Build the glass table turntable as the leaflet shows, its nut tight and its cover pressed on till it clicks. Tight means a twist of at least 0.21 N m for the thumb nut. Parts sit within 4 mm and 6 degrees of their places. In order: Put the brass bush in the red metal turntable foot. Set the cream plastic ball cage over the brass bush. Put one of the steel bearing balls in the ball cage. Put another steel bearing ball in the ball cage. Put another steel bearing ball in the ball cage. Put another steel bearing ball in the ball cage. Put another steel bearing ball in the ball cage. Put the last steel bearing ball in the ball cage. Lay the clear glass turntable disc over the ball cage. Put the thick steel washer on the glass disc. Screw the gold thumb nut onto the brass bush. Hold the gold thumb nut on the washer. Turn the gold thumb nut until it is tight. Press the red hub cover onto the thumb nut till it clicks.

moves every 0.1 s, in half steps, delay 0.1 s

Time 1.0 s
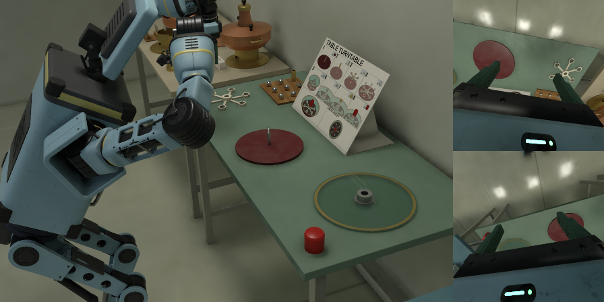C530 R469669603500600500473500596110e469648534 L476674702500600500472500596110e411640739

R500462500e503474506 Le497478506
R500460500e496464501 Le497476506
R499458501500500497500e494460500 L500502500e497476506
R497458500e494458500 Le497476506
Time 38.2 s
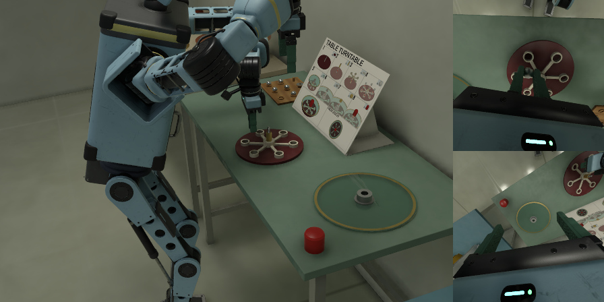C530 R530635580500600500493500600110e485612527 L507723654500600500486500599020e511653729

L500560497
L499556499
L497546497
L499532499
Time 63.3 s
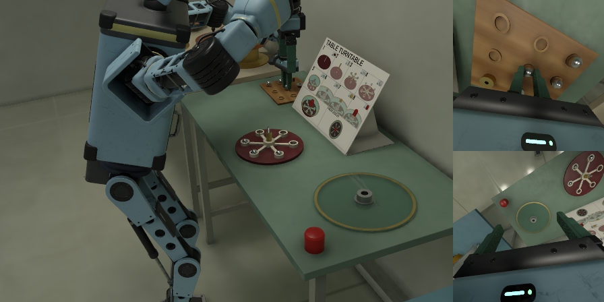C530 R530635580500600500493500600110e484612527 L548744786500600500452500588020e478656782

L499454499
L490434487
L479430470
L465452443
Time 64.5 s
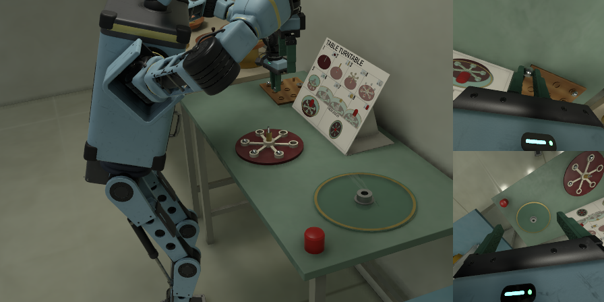C530 R530635580500600500493500600110e485612527 L534729743500600500452500588020e475647785

L501500394e553502460
L502500395e558506453
L507498397e558504448
L511500396e559506441
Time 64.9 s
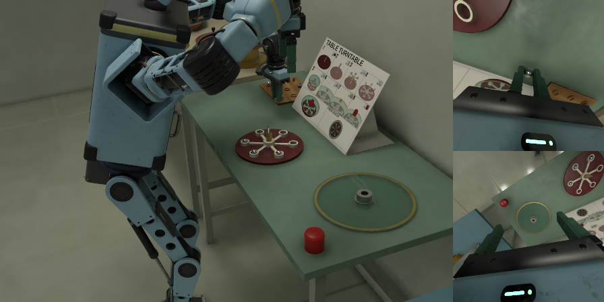C530 R530635580500600500493500600110e485613527 L534729720500600500452500588020e488648774

L512500394e558506433
L512500394
L517498396
L517500396
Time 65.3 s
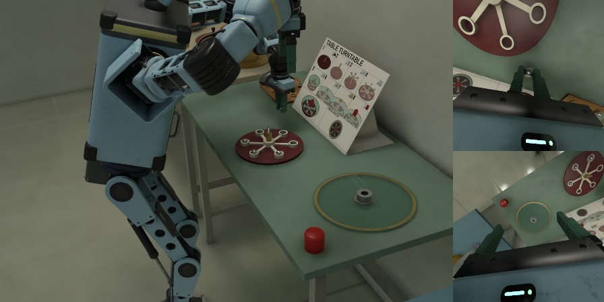C530 R530635580500600500493500600110e485612527 L536729697500600500452500588020e500650758

L518500397
L519498401
L519500410
L514500431
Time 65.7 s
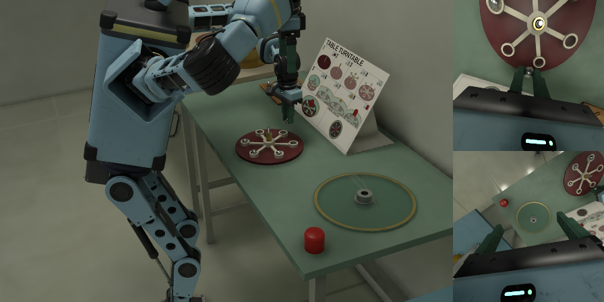C530 R530635580500600500493500600110e485613527 L540729675500600500452500588020e508652740

L510500455
L505498479
L502500493
hold
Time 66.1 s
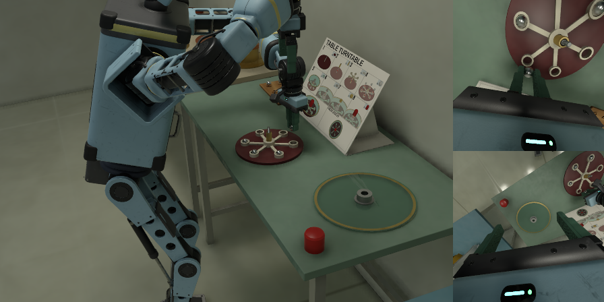C530 R530635580500600500493500600110e485613527 L542729666500600500452500588020e510653734

L500500497
hold
hold
hold
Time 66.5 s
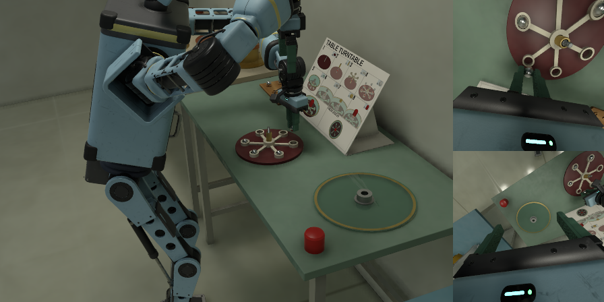C530 R530635580500600500493500600110e485613527 L542729666500600500452500588020e510653733

L500516500
L500534500
L501546499
L501548499
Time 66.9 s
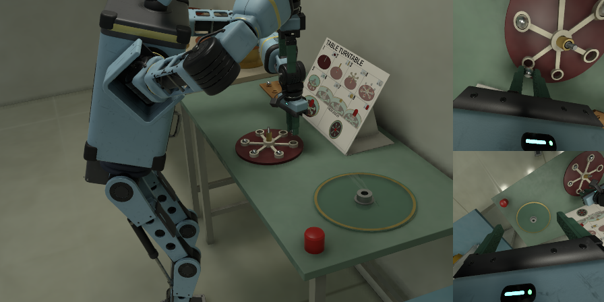C530 R530635580500600500493500600110e485613527 L542735666500600500452500588020e510657732

L500542500
L500532500500500500520
L501516499
L501506499
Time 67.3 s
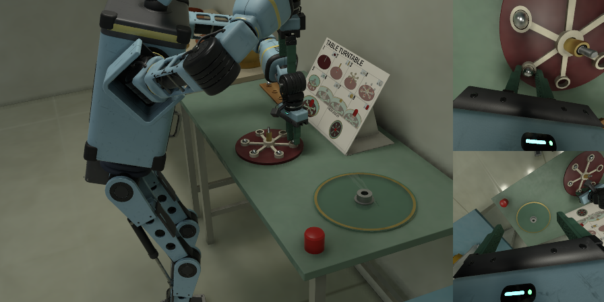C530 R530635580500600500493500600110e485613527 L542742666500600500452500588040e509661731

hold
hold
hold
L498476504e501480507
L498456513e502466520
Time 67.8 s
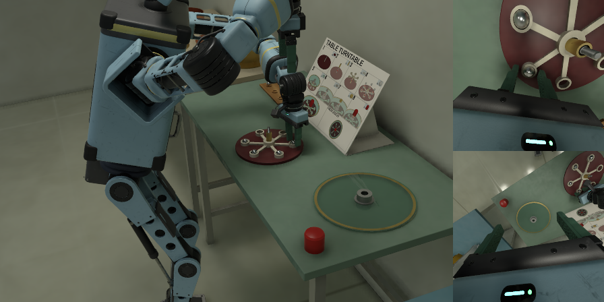C530 R530635580500600500493500600110e485613527 L542741666500600500452500588040e509659731

L498454544
L491470578
L492480599499498501500
L488496606
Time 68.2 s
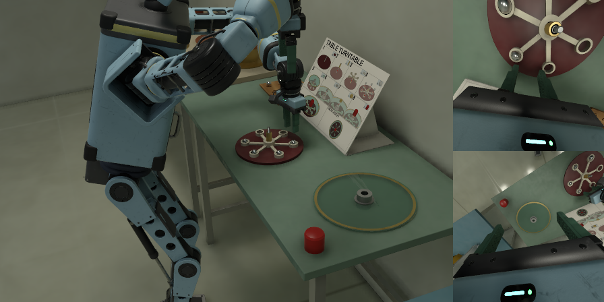C530 R530635580500600500493500600110e485613527 L541733680500600499452501587040e506653746

L488502609
L489500607500498500500
L489500607
L489502607e450486570
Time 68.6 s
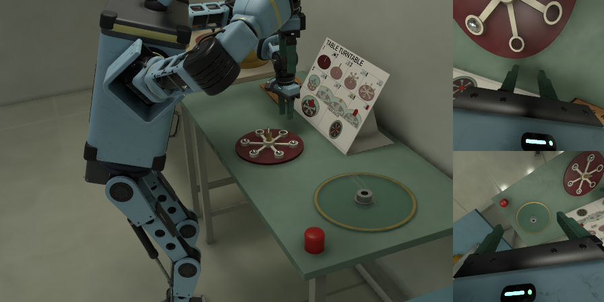C530 R530635580500600500493500600110e485613527 L539733704500600499450501587040e496652764

L490502606500498500500
L490500606
L489502607501498501500
L489502607
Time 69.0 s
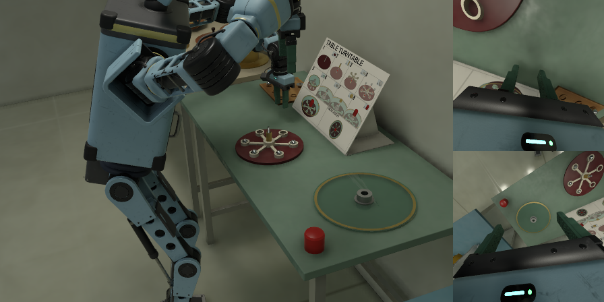C530 R530635580500600500493500600110e485613527 L537733728500600499449501586040e484650778

L490502609
L490500609500498500500e445490538
L489500607
L490500606500498500500
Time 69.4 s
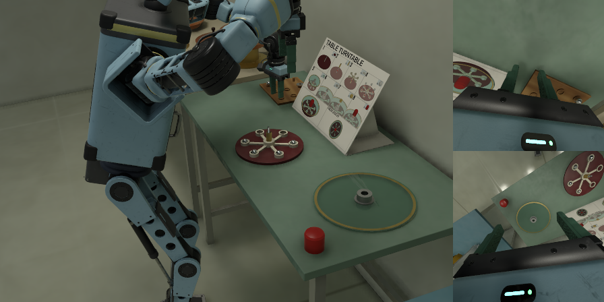C530 R530635580500600500493500600110e484612527 L534733752500600499449501586040e472648787

L489504607
L490500606501498499503
L490500609
L490502606500498500500
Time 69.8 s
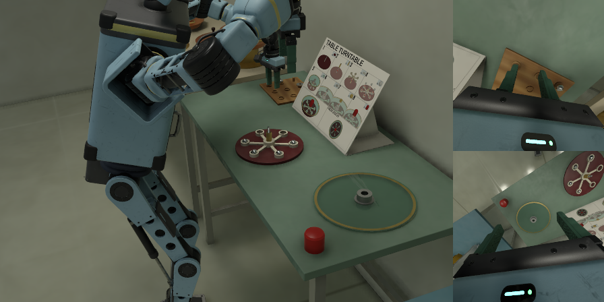C530 R530635580500600500493500600110e484612527 L532734776500600499448501585043e462649792

L491502603
L491500595501498501500e489496505
L493500573
L496500548
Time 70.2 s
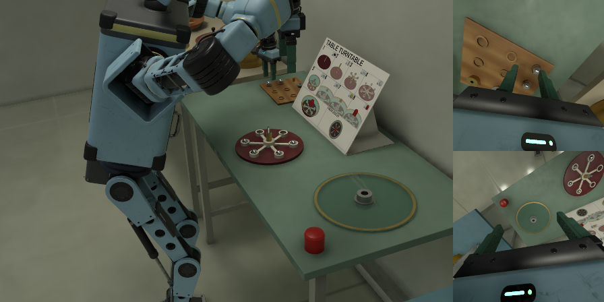C530 R530635581500600500493500600110e485613527 L530734796499600499447501585043e459649793

L498500527
hold
L501500501
hold
hold
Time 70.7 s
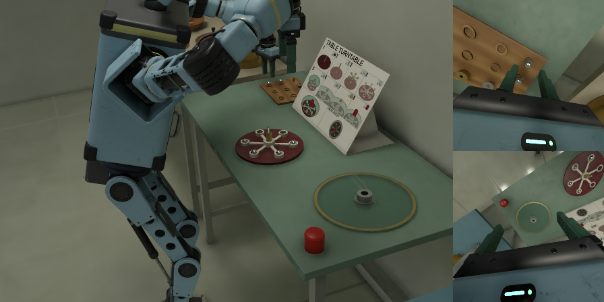C530 R530635580500600500493500600110e485613527 L530734799499600499447500585043e459649793

L500522500500500497500
L499542499
L499548499
L501540499
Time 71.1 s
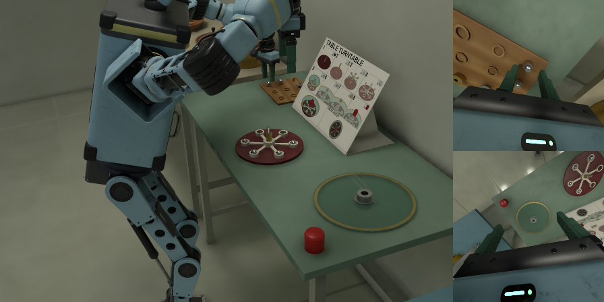C530 R530635580500600500493500600110e485613527 L530741799500600499447501585043e460652792

L500524500
hold
L500500500
L500500500500498500460
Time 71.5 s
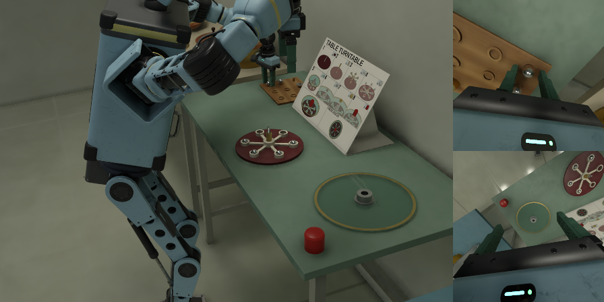C530 R530635580500600500493500600110e485613527 L530744799501600499447501585043e461653792

L500500500500498500460
L500500500500500500466
hold
hold
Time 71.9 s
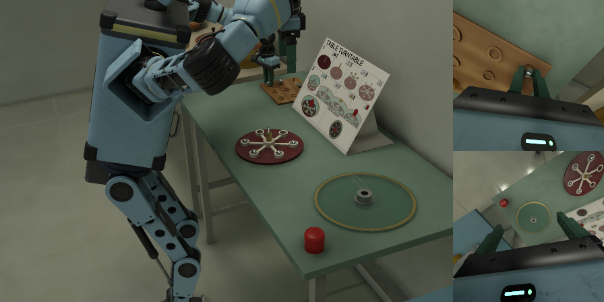C530 R530635580500600500493500600110e485613527 L530744799501600499446501584020e461653792

hold
L501478499
L500456494
L496438476
L490434454
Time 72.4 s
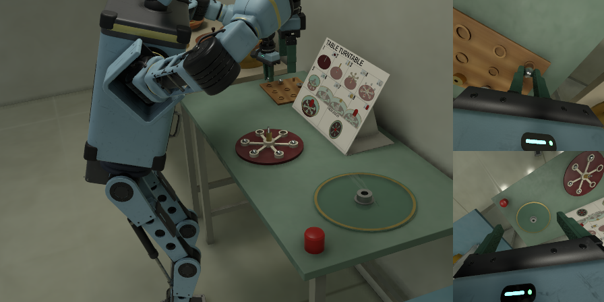C530 R530635581500600500493500600110e485613527 L530736797501600499446501584020e458650794

L489450428
L488474409e494484503
L487492402
L488498398
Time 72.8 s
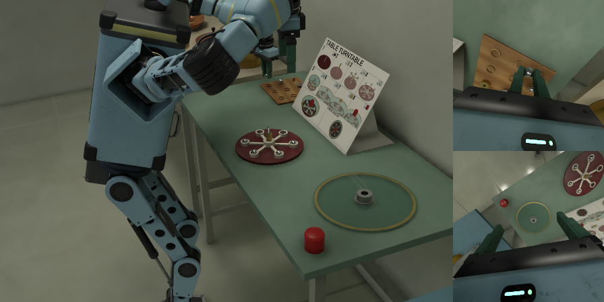C530 R530635580500600500493500600110e484612527 L527729779501600500446501584020e456646795

L485500398
L487498399500500500500
L487500399
L485500401e537498484
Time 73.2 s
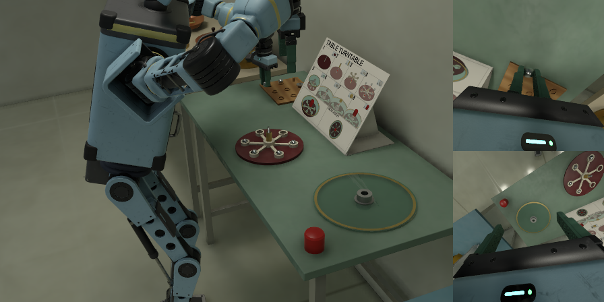C530 R530635580500600500493500600110e485612527 L524729756501600500446500584020e460647793

L485500398e544498480
L485500398e549500476
L484502399
L487498399
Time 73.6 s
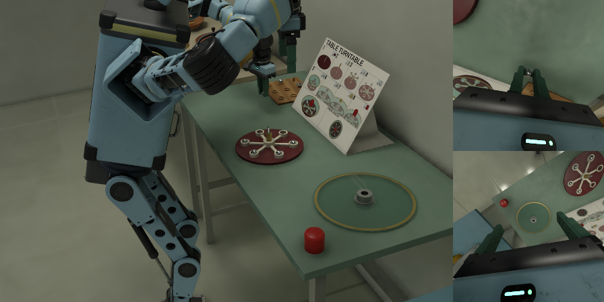C530 R530635580500600500493500600110e484612527 L521729734501600500446500584020e471647787

L487500399
L488500401
L487500399e565506449
L485500401e565504441
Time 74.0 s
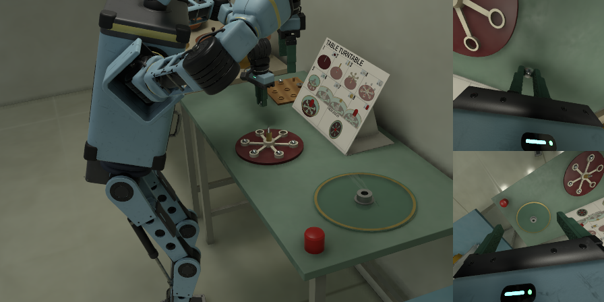C530 R530635580500600500493500600110e485612527 L518729712501600500446500584020e484649777

L487498405
L491498412
L490502435
L495500457
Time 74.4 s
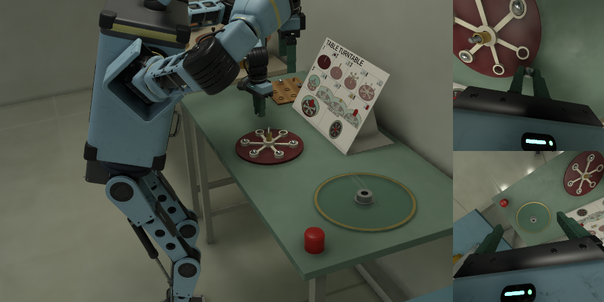C530 R530635580500600500493500600110e484612527 L515729693501600500446500584020e496652765

L498498477
L497500491
L499500499
hold
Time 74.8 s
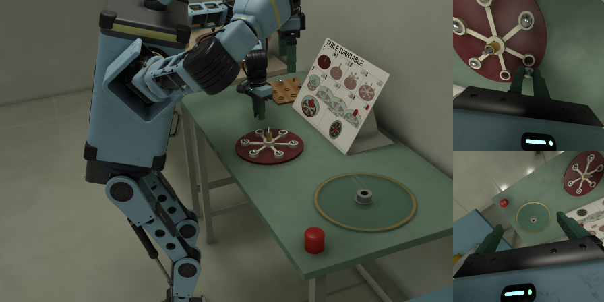C530 R530635580500600500493500600110e484612527 L515729690501600500446501584020e497652763

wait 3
L499516499500500503500
L499534499
L499546499
L501548499
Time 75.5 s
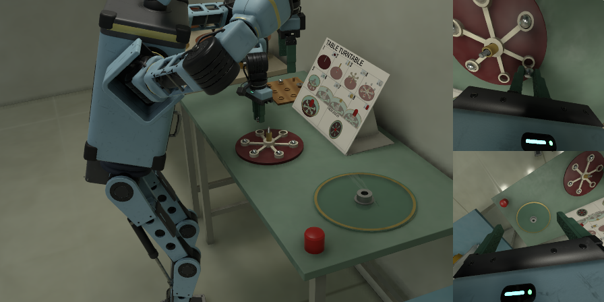C530 R530635580500600500493500600110e484612527 L514734690499600500446500584020e497656761

L499542499
L500532500500500500520
L500516500
L500506500
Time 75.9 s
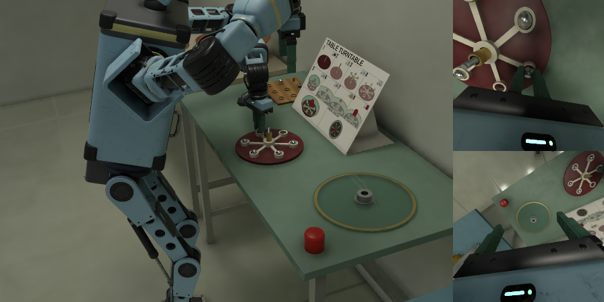C530 R530635580500600500493500600110e484612527 L514742690499600500446500584032e497660760

hold
hold
hold
L500478503
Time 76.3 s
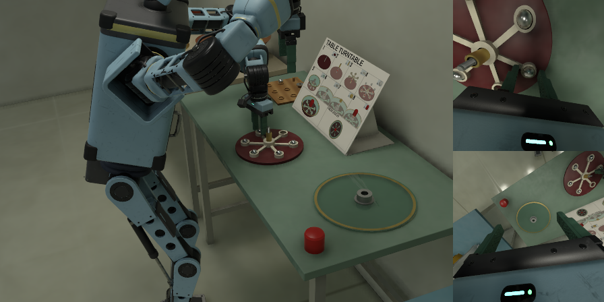C530 R530635580500600500493500600110e484612527 L514742690499600500446500584040e497660760

L503458511e497468517
L510458540
L517470573500498500500
L523484591499496499500
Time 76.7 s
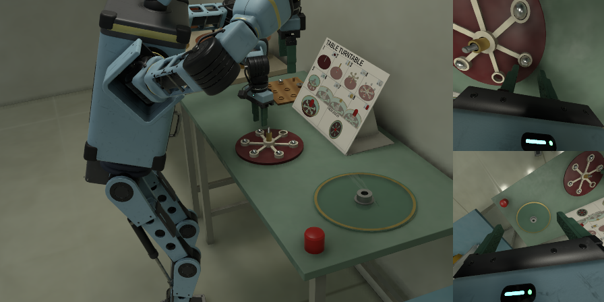C530 R530635580500600500493500600110e484612527 L516734698500600500446500584040e493654768

L525496598
L525500601500498500500
L526500600
L526502600500496500500e452486540
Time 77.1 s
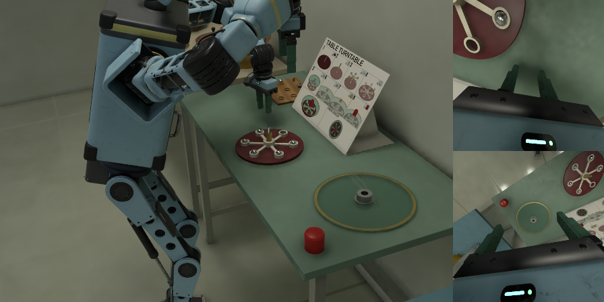C530 R530635580500600500493500600110e484612527 L522734720500600499444501583040e481651780

L526502600e455486534
L527500601501498499500e458490529
L526500602501498499500
L525502601500496500500
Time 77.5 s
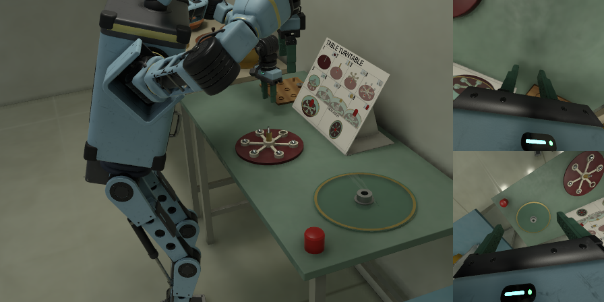C530 R530635580500600500493500600110e484612527 L528734742501600499443501582040e471649787

L525500601
L526500600501498501500
L526500600503496500500
L526502600
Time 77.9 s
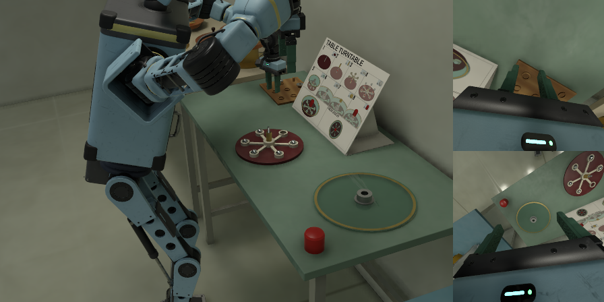C530 R530635580500600500493500600110e484612527 L534734765500600499440500580040e466649790

L525502601500498500503
L525500601500498500500e506498497
L526500600501496499500
L527500595
